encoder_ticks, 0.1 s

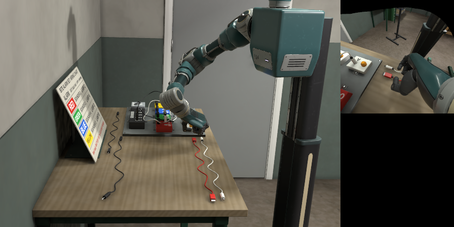R joints 38 49 -76 109 80 -110 -96, 254 -225 40, -10 -44 -89, -98 22 0, 12, tips 17 28 106, 18 66 108, 6 44 74, -10 40 66, -22 39 60. Torso joints 809. Base. Camera 774 1261 591, -26 -92 -29, -97 26 3
2484,2603,1185,3289,2958,795,961,12,17,28,106,18,66,108,6,44,74,-10,40,66,-22,39,60,809,0,0,2048

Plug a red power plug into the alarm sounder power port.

2511,2588,1125,3262,2949,832,953,12,17,28,106,17,66,108,6,44,75,-10,40,66,-22,39,60,810,0,0,2048
